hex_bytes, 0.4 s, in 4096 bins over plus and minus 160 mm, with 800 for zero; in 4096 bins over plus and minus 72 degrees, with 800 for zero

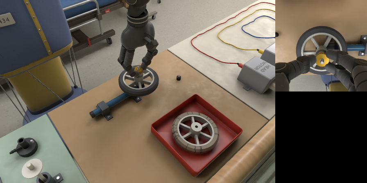R -7 498 549, 0 100 1, -84 0 -55, 18, tips 0 -22 176, 15 19 177, -15 19 177. Camera 1384, -2 75 66, 100 2 0

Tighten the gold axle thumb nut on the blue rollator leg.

8088088068037FFD01FA7800800800800800800800800800
